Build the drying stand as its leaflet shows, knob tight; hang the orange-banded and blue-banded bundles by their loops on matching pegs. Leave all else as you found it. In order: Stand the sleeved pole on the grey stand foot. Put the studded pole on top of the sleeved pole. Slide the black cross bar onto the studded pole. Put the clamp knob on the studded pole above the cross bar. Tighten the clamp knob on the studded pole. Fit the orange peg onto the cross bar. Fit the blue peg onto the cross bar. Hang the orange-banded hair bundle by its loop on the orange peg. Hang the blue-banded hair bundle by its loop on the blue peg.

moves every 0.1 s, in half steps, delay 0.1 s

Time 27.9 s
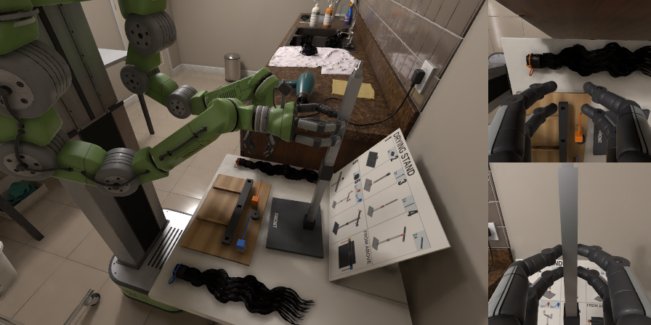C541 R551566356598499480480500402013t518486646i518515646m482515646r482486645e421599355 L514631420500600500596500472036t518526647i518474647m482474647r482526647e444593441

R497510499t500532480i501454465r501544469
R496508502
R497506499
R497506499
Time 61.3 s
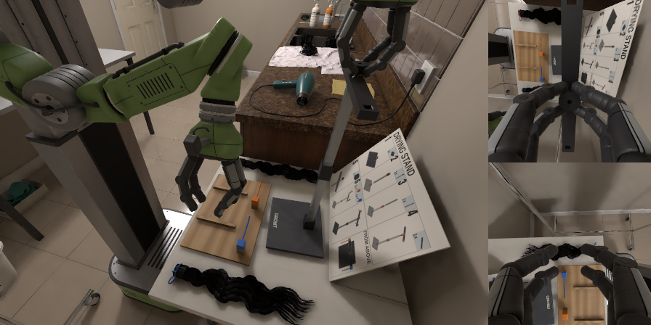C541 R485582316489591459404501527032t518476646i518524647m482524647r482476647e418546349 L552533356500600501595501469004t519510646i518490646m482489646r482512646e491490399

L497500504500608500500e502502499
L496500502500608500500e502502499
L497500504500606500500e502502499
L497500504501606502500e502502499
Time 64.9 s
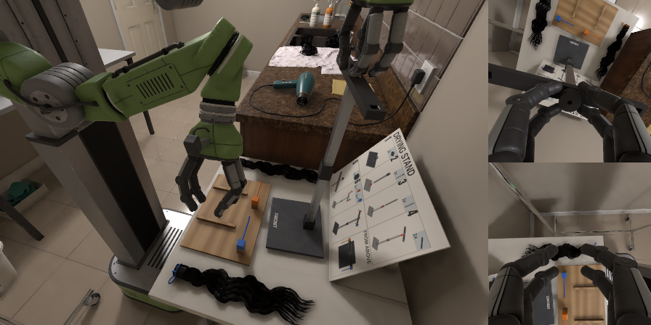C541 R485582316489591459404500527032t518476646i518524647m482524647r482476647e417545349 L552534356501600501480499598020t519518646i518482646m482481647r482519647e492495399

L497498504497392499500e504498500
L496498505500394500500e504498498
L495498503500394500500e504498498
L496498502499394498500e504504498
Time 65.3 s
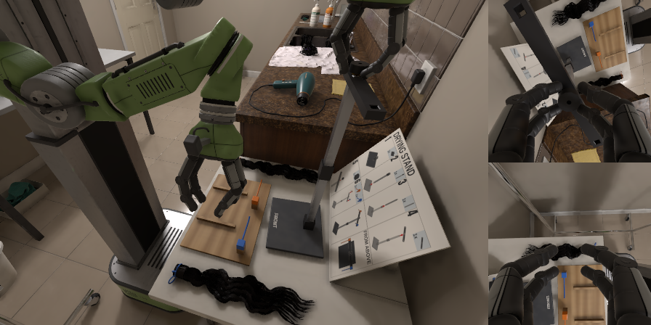C541 R485582316489591459404500527032t518476646i518524647m482524647r482476647e417545349 L552534356500600501415500552020t519518646i518482646m482481647r482519647e492495399

L497500504499394498500
L497500504499392498500
L497498504499400498500
L496498502499440498500
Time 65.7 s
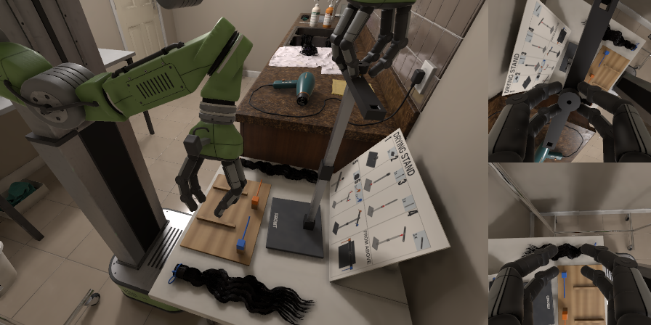C541 R485582316489591459404500527032t518476646i518524647m482524647r482476647e417545349 L552534356500600501403501474020t519518646i518482646m482481647r482519647e493497398

L496498502500480500500
hold
L496498505
L496498505497500499500
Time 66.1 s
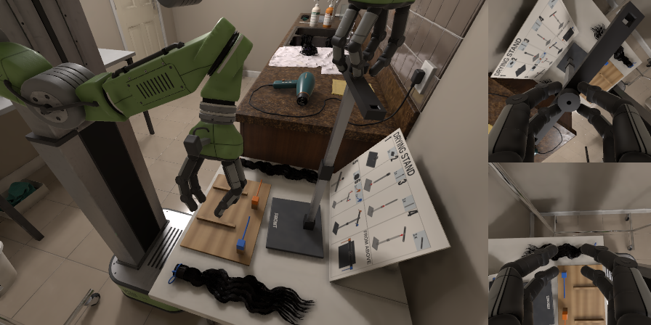C541 R485582316489591459404500527032t518476646i518524647m482524647r482476647e417546349 L552534356500600501409501458020t519518646i518482646m482481647r482519647e493498398

hold
L497498504500500500500
hold
hold
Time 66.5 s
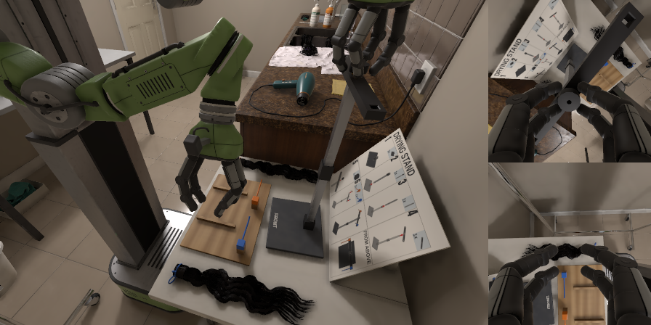C541 R485582316489591459404500527032t518476646i518524647m482524647r482476647e417546349 L552534356500600501410501457020t519518646i518482646m482481647r482519647e493499398

hold
hold
L496498505
L494498505
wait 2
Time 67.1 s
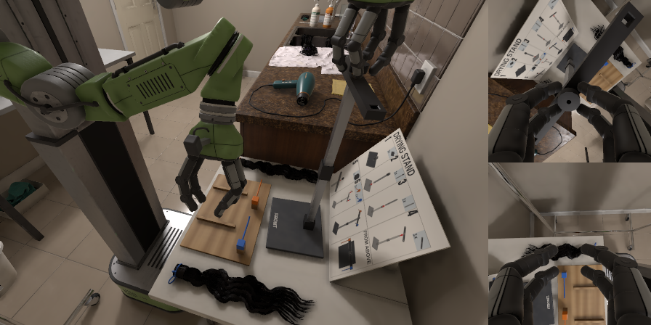C541 R485582316489591459404500527032t518476646i518524647m482524647r482476647e417545349 L552534356500600501410501457020t519518646i518482646m482481647r482519647e493499398

hold
Lt499496500i500504500m500505500r500495500
hold
Lt500496500m500505500r500495500
Lt500496500i500504500m500505500r500494500
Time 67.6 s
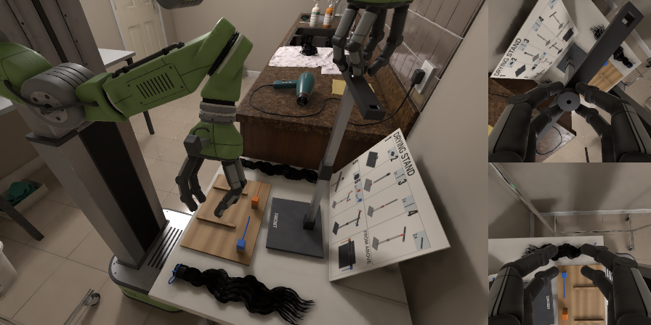C541 R485582316489591459404500527032t518476646i518524647m482524647r482476647e417546349 L552534356500600501410501457014t518515646i518485646m482485647r482515647e493499398

Lt500496500i500504500m500505500r500495500
Lt500495500i500504500m500505500r500494500
Lt500495500i500499500m500506500r500500499
Lt500494500m500507499r500500499
Lt500494500m500508499
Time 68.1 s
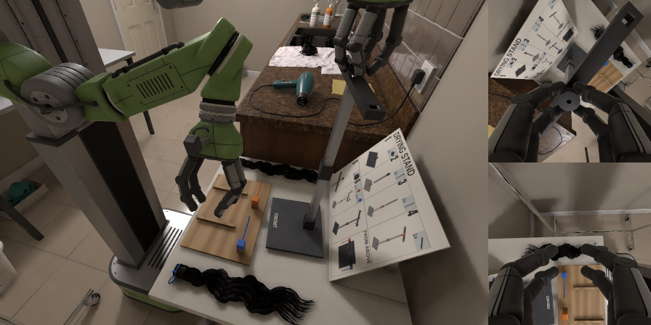C541 R485582316489591459404500527032t518476646i518524647m482524647r482476647e417546349 L551534356500600501410501457009t518512647i518486647m482487648r482511648e493499398

Lt500497499i500502499m500505498r500498499
Lt500494497i500508498m500509496r500493498
Lt499493496i500510497m500511495r500491497
L497498504500524500500m500511495r500491497
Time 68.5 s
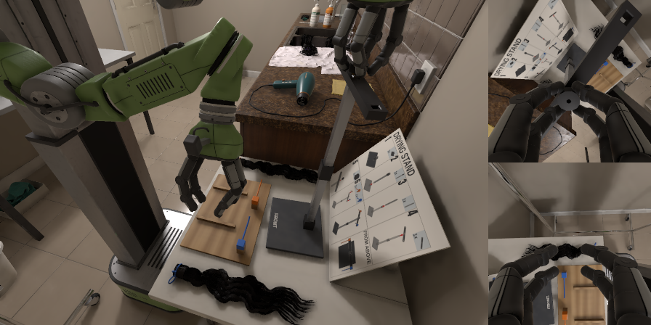C541 R485582316489591459404500527032t518476646i518524647m482524647r482476647e417546349 L551534356500600501409501458008t519510648i518486647m482489648r482511646e493499398

Re504502500 L496498502500568500500e497482504
L495498503500598500500
L495498503500606500500
L497498504501606502500
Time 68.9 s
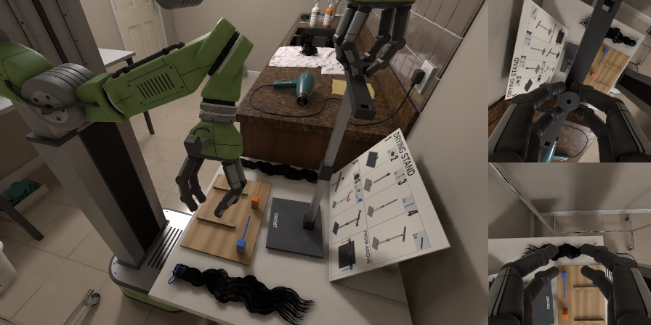C541 R485582316489591459404500527032t518476646i518524647m482524647r482476647e417546349 L551534356501600501400501500006t519509647i518487646m482490647r482510646e492496399

L497498504501606502500
L497498504500606500500
Re504502500 L496498502500606500500e499488503
L496498502501608502500e502496499
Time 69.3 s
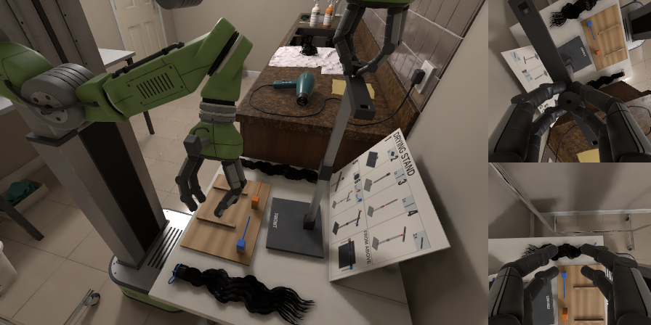C541 R485582316489591459404500527032t518476646i518524647m482524647r482476647e418546349 L551534356501600501431500572006t519509647i518487646m482490647r482510646e491492400

L497496504501608502500
L497496504501606502500e504498500
L497498504500606500500
L495498503500608500500e502502499
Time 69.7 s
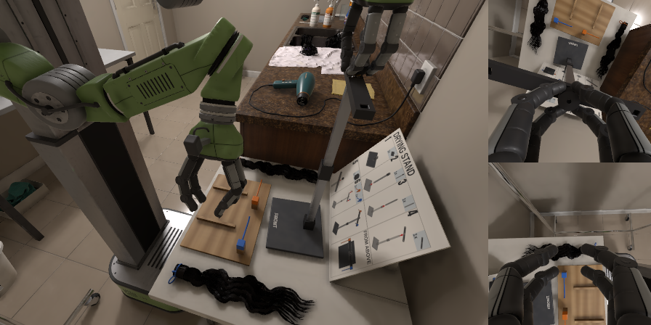C541 R485582316489591459404501527032t518476646i518524647m482524647r482476647e418546349 L552534356500600501505499600006t519509647i518487646m482490647r482510646e491491400

L495498503501608502500e504500498
L497496504501606502500e505500497
L497498504500606500500
Re504494498 L497498504500608500500e502500499
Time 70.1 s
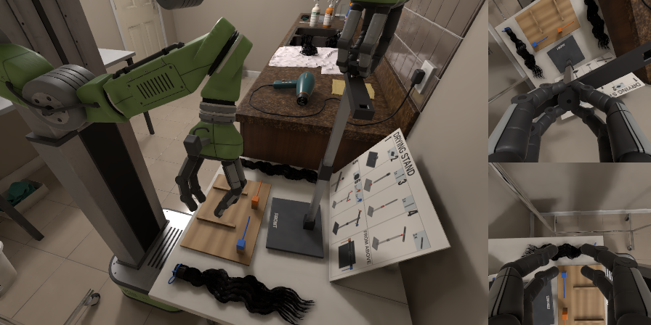C541 R485582316489591459404500527032t518476646i518524647m482524647r482476647e418546349 L551534356500600501576499564006t519509647i518487646m482490647r482510646e491491400

L495496503501608502500e504504498
L495496503501606502500
L497496504500606500500e502498499
L497496504500608500500e502504499
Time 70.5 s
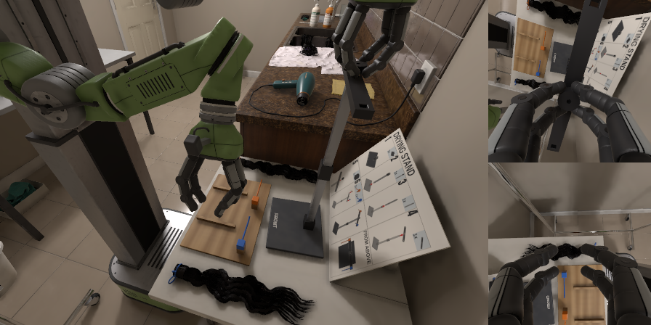C541 R485582316489591459404500527032t518476646i518524647m482524647r482476647e417546349 L551534356500600501599500489006t519509647i518487646m482490647r482510646e491490400

L496498505500608500500e502500499
L495498503500606500500e502498499
L497498504501606502500e504500498
L497498504501608502500e504500498
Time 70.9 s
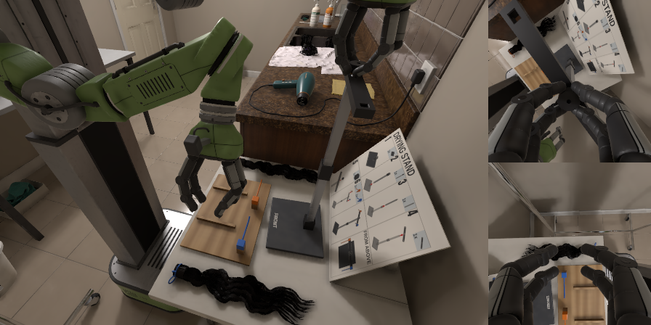C541 R485582316489591459404500527032t518476646i518524647m482524647r482476647e417546349 L551534356500600501560501420006t519509647i518487646m482490647r482510646e491491400

L497498504500608500500e502502499
L496498502500608500500e502502499
L495498503500606500500
L496498505501606502500e503492501
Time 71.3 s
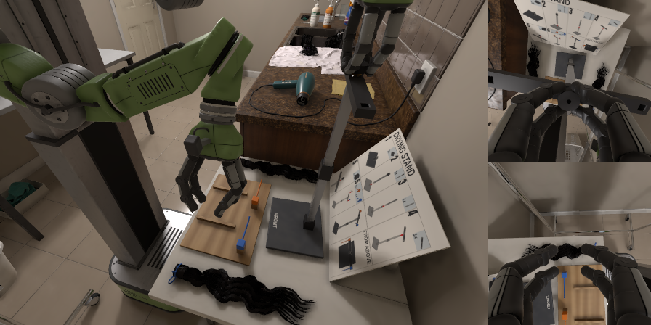C541 R485582316489591459404500527032t518476646i518524647m482524647r482476647e418546349 L552534356501600501482501402006t519509647i518487646m482490647r482510646e491491400

L497496504501608502500
L497496504498582501500
L497496504498538501500
L497498504500510500500
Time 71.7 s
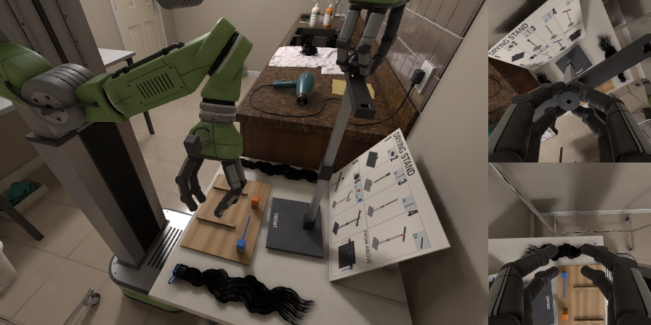C541 R485582316489591459404500527032t518476646i518524647m482524647r482476647e417546349 L551534356500600501421501439006t519509647i518487646m482490647r482510646e490489400

hold
hold
L495496503500454500500t499495498i500507498m500508497r500494498
L496496502499410498500t499501499i500502499m500502498r500500499
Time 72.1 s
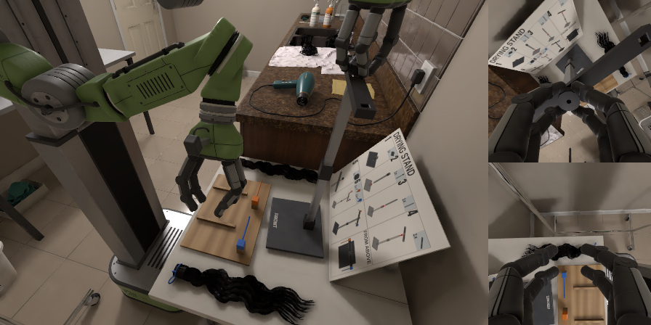C541 R485582316489591459404500527032t518476646i518524647m482524647r482476647e417546349 L552534356500600501418501443006t519509647i518487646m482490647r482510646e490488400

L497498504499394498500t499507499i500496500m500494499r500507500
L496498505500392500500t500508499i500494500m500492499r500509500
L497498504500394500500t500508500i500493501m500492500r500509501
L496498502499394498500t500504500i500495500r500507500e505508497
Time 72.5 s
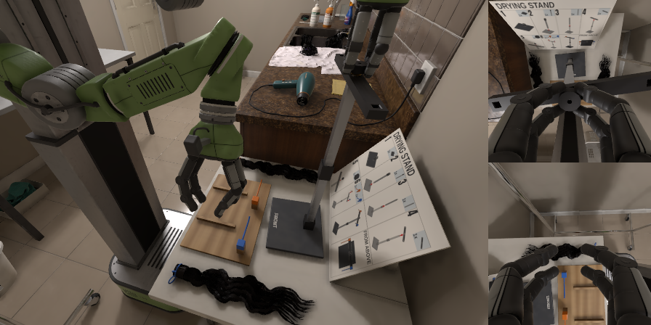C541 R485582316489591459404500527032t518476646i518524647m482524647r482476647e417546349 L551534356500600501479501402014t518515646i518485646m482486646r482514646e491493399

L495500503500394500500i500498500m500498500r500502500e502498499
L496500505500394500500e504498498
L497498504500392500500t500499500i500501500e504498498
L497500504500392500500r500499500e504500498
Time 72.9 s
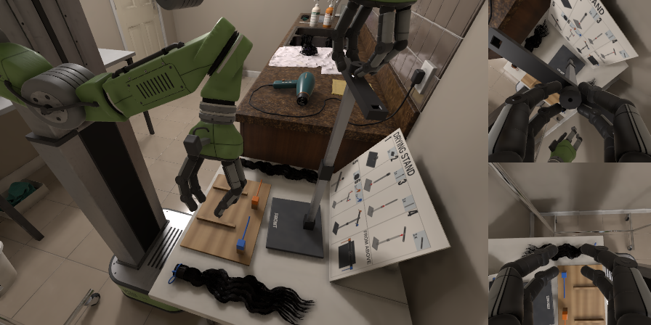C541 R485582316489591459404500527032t518476646i518524647m482524647r482476647e417546349 L551533356500600501556501417022t518519646i518481647m482481647r482519646e492494399

L497498504501394497500e502500499
L497498504501394497500e502500499
L496498502500394500500e504498498
L496498502500394500500e504498500
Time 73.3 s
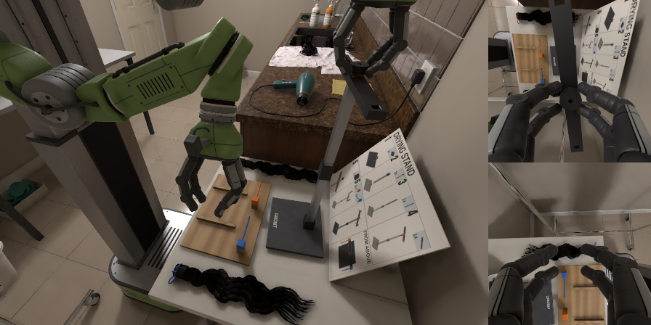C541 R485582316489591459404500527032t518476646i518524647m482524647r482476647e418546349 L552533356500600501599500484020t518518646i518482647m482481646r482519646e492494399

L497498504499394498500e503500501
L497498504499394498500e501500502
L496500505500392500500
L495498503500392500500e505504497
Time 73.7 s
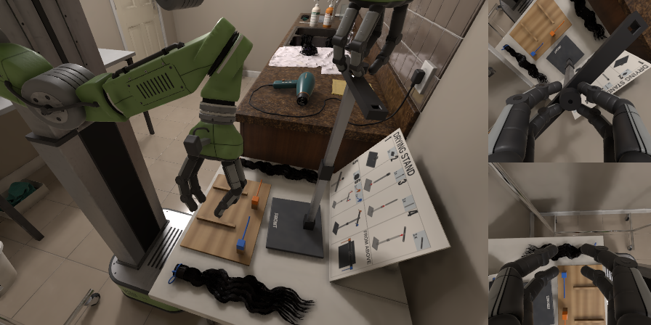C541 R485582316489591459404500527032t518476646i518524647m482524647r482476647e417546349 L552533356500600501580500561020t518518646i518482647m482481646r482519646e492494399

L496498502499394498500e501500502
L497498504499394498500e503498501
L497500504500394500500e504500500
L497498504500394500500e504500500
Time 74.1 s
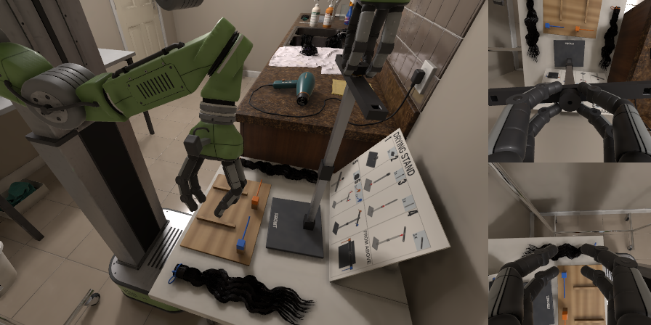C541 R485582316489591459404500527032t518476646i518524647m482524647r482476647e417546349 L551534356500600501510499599020t518518646i518482647m482481646r482519646e492495399

L496498502499392498500e502500499
L496498502499392498500e500498500
L495498503499394498500e500500500
L496498505499394498500e502502499
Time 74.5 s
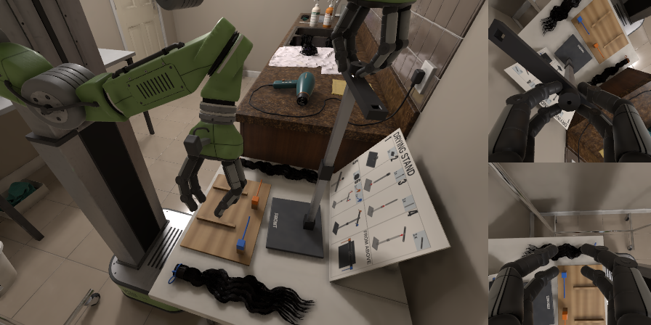C541 R485582316489591459404500527032t518476646i518524647m482524647r482476647e417546349 L551534356500600501435500576020t518518646i518482647m482481646r482519646e492494399

L497500504499392498500e502502499
L497500504499392498500
L497498504500394500500
L497498504500402500500
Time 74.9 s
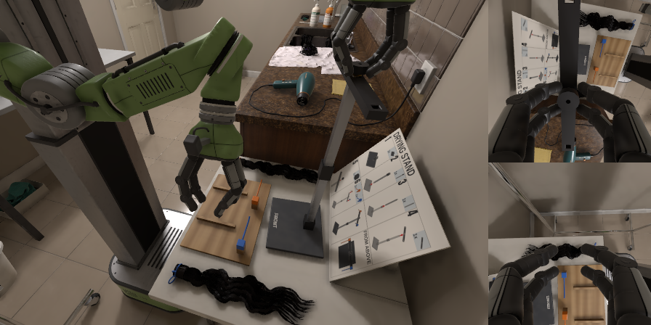C541 R485582316489591459404500527032t518476646i518524647m482524647r482476647e417546349 L551534356501600501400501504020t518518646i518482647m482481646r482519646e492496399

L497498504499440498500
L496500502499480498500
hold
L496496505500500500500
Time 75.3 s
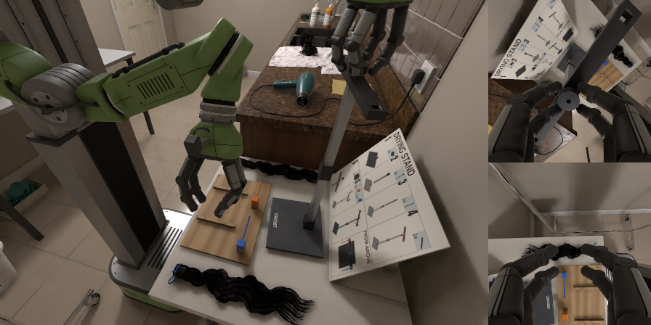C541 R485582316489591459404500527032t518476646i518524647m482524647r482476647e417546349 L551534356501600501409501458020t518518646i518482647m482481646r482519646e492498398

hold
L497498504
hold
hold
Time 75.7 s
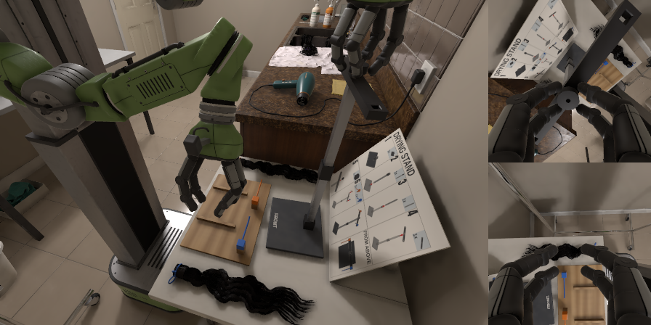C541 R485582316489591459404500527032t518476646i518524647m482524647r482476647e417546349 L551534356500600501409501458020t518518646i518482647m482481646r482519646e493498398

Lt500498500i500503500m500502500r500498500
Lt500496500i500505500m500505500r500496500
Lt500496500r500496500
Lt500496500i500505500m500505500r500496500
Lt500496500i500505500m500505500r500496500
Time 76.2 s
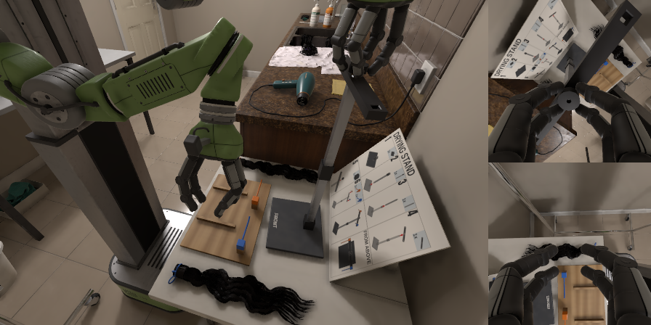C541 R485582316489591459404500527032t518476646i518524647m482524647r482476647e417546349 L551534356500600501409501458014t518515646i518485647m482485646r482516646e493498398

Lt500496500i500505500m500505500r500496500
Lt500501500i500500499m500500499r500495500
Lt500497499i500505498m500504498r500496499
Lt500494497i500509496m500508496r500493497
Lt500496498i500507498m500506498r500497498
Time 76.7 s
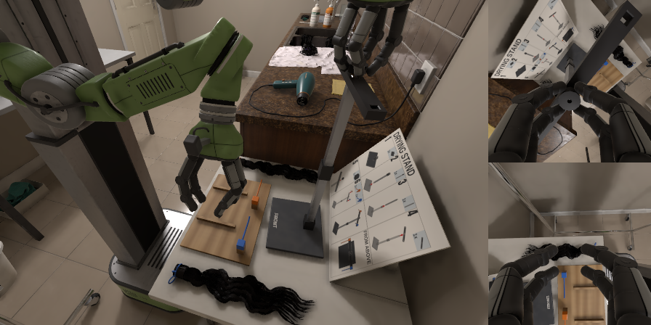C541 R485582316489591459404500527032t518476646i518524647m482524647r482476647e417546349 L551533356500600501409501458010t519514647i518487647m482486647r482513647e493498398

L497498504500508500500r500497498
L497498504500546500500t500497499i500505498
L496498505500586500500r500496498
Re504502500 L495498503500602500500r500495498e496476505
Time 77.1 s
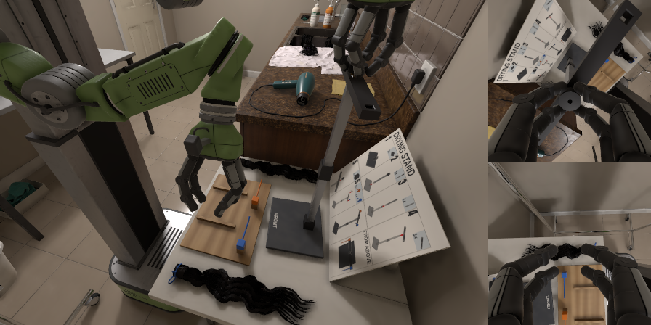C541 R485582316489591459404500527032t518476646i518524647m482524647r482476647e417546349 L552534356500600501404501472008t519513646i518488647m482488646r482513646e492497398

L495498503501606502500t500496499i500506498m500505499r500494498
L497498504501606502500i500507497m500506498r500493497
L497498504500606500500t499496498
L497498504500606500500i500508497e499490503
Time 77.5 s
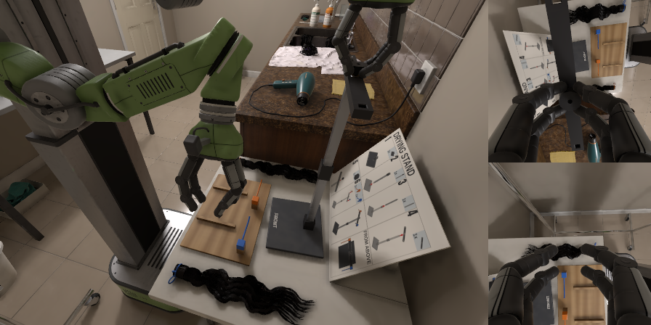C541 R485582316489591459404500527032t518476646i518524647m482524647r482476647e418546349 L551534356500600501413500549008t519512646i518488646m482489646r482513646e491492399

L496498502501608502500e504498498
L497498504501608502500
L497498504501606502500e503500501
L497498504500606500500e504506498
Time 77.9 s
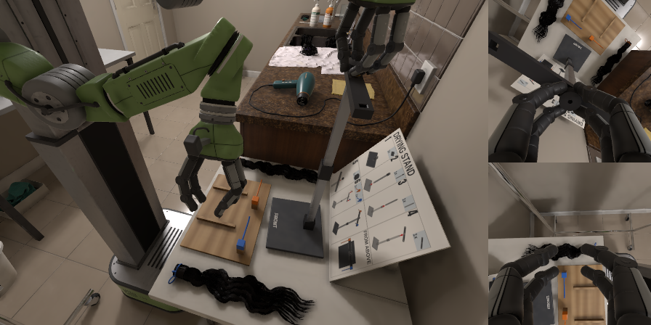C541 R485582316489591459404500527032t518476646i518524647m482524647r482476647e418546349 L551534356500600501476499597007t518512646i518489646m482489646r482513646e491491400

L496498502500608500500e504502498
L495498503501608502500
L495498503501606502500e504494498
L497498504501606502500e504504498
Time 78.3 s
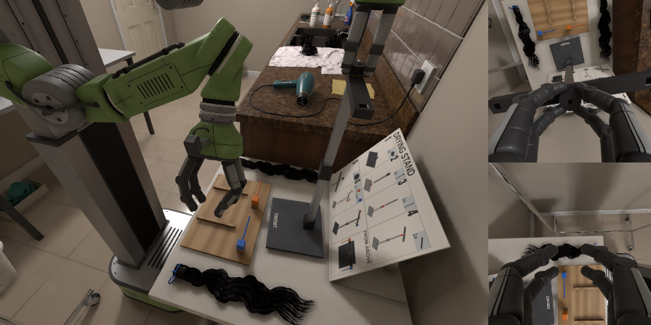C541 R485582316489591459404500527032t518476646i518524647m482524647r482476647e418546349 L551534356500600501554499584007t518512646i518489646m482489646r482513646e491490400

Re504494498 L497498504500606500500e504504498
L497498504500608500500e502504499
L496498505500608500500e502502499
L495498503501606502500e502496499
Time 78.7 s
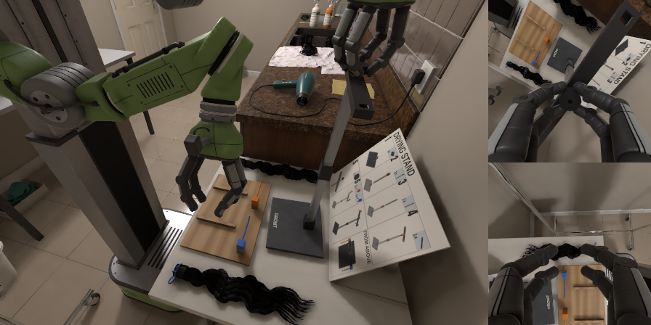C541 R485582316489591459404500527032t518476646i518524647m482524647r482476647e417545349 L552534356500600501598500519007t518512646i518489646m482489646r482513646e491491400

L496498502501608502500e504498498
L496498502500608500500
L497498504500606500500e500500500
L497498504500606500500e504506498
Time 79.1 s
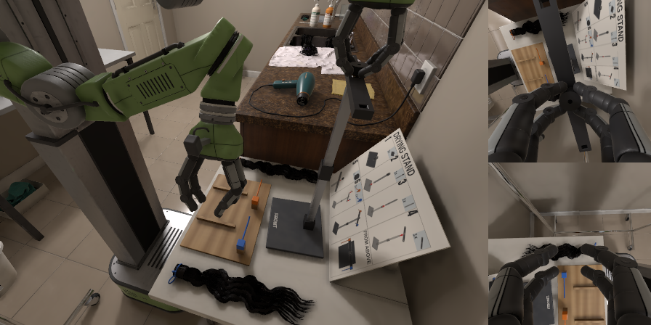C541 R485582316489591459404500527032t518476646i518524647m482524647r482476647e417546349 L551534356500600501581500441007t518512646i518489646m482489646r482513646e491491400

L497498504500608500500e504502498
L496498505500608500500e502498499
L496498505501606502500e502500499
L496498502501606502500e504500498
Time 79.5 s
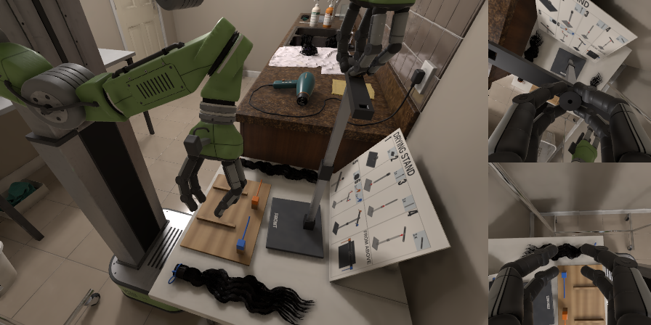C541 R485582316489591459404500527032t518476646i518524647m482524647r482476647e417546349 L551534356500600501513501401007t518512646i518489646m482489646r482513646e491491400

L496498502500606500500
L496498502500608500500e499492503
L497498504500600500500
L497498504500562500500e503496501
